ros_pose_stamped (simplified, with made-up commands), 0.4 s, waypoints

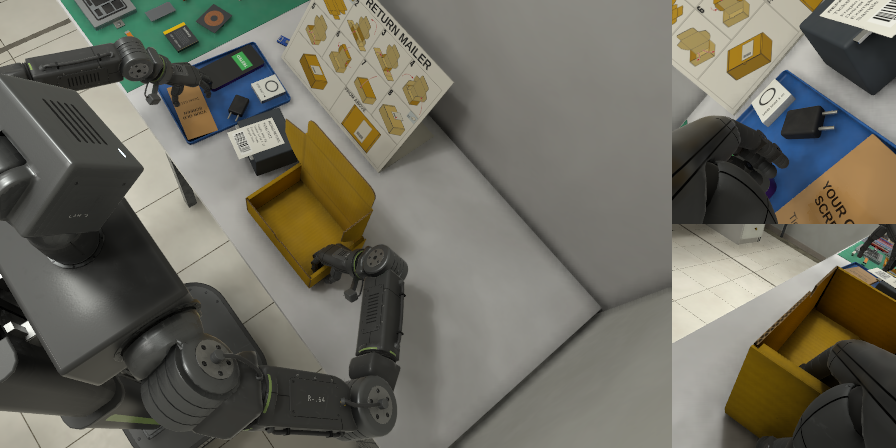R 395 -116 775, -28 -3 -96, -12 99 0, 17, tips 13 24 105, 17 54 106, 3 54 105, -11 55 102, -23 56 92. L 397 419 810, 1 0 -100, -98 20 -1, 64, tips 13 -1 105, 17 -77 106, 3 -78 105, -11 -78 102, -23 -79 90. Base. Camera 121 -323 1934, 30 23 -93, 79 -60 11
right_pose: {position: {x: 0.3955, y: -0.1156, z: 0.7750}, orientation: {x: 0.062, y: -0.988, z: 0.008, w: 0.141}}
right_gripper: {position: 0.0174}
right_thumb: {thumb_x: 0.0127, thumb_y: 0.0242, thumb_z: 0.1045}
right_index: {index_x: 0.0174, index_y: 0.0542, index_z: 0.1055}
right_middle: {middle_x: 0.0034, middle_y: 0.0543, middle_z: 0.1050}
right_ring: {ring_x: -0.0108, ring_y: 0.0549, ring_z: 0.1023}
right_little: {little_x: -0.0231, little_y: 0.0564, little_z: 0.0918}
left_pose: {position: {x: 0.3967, y: 0.4189, z: 0.8102}, orientation: {x: -0.631, y: 0.776, z: -0.004, w: 0.003}}
left_gripper: {position: 0.0642}
left_thumb: {thumb_x: 0.0126, thumb_y: -0.0008, thumb_z: 0.1048}
left_index: {index_x: 0.0171, index_y: -0.0774, index_z: 0.1057}
left_middle: {middle_x: 0.0032, middle_y: -0.0777, middle_z: 0.1053}
left_ring: {ring_x: -0.0106, ring_y: -0.0780, ring_z: 0.1021}
left_little: {little_x: -0.0233, little_y: -0.0788, little_z: 0.0903}
base: {forward: 0.0000, left: 0.0000, turn_left: 0.000}

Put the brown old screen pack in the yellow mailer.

right_pose: {position: {x: 0.3954, y: -0.1156, z: 0.7745}, orientation: {x: 0.062, y: -0.988, z: 0.008, w: 0.141}}
right_gripper: {position: 0.0173}
right_thumb: {thumb_x: 0.0125, thumb_y: 0.0239, thumb_z: 0.1047}
right_middle: {middle_x: 0.0034, middle_y: 0.0537, middle_z: 0.1048}
right_ring: {ring_x: -0.0107, ring_y: 0.0545, ring_z: 0.1022}
right_little: {little_x: -0.0231, little_y: 0.0561, little_z: 0.0918}
left_pose: {position: {x: 0.3977, y: 0.4331, z: 0.7936}, orientation: {x: -0.628, y: 0.778, z: -0.004, w: 0.003}}
left_gripper: {position: 0.0764}
left_thumb: {thumb_x: 0.0126, thumb_y: 0.0057, thumb_z: 0.1048}
left_index: {index_x: 0.0172, index_y: -0.0843, index_z: 0.1058}
left_middle: {middle_x: 0.0032, middle_y: -0.0846, middle_z: 0.1053}
left_ring: {ring_x: -0.0107, ring_y: -0.0851, ring_z: 0.1022}
left_little: {little_x: -0.0232, little_y: -0.0845, little_z: 0.0878}
base: {forward: -0.0003, left: -0.0001, turn_left: 0.000}
